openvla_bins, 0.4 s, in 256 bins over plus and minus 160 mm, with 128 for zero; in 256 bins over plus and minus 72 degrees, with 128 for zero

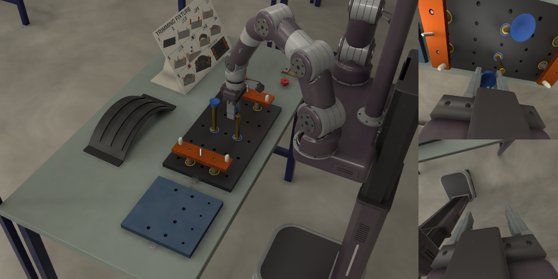R 585 -362 1846, 0 72 70, 46 -62 63, 74. L 89 -98 1749, -1 73 69, 46 -61 65, 32. Base. Camera 1320, 0 -72 -69

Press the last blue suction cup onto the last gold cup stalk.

128 128 128 128 128 128 200 142 116 146 128 128 128 78 128 128 128
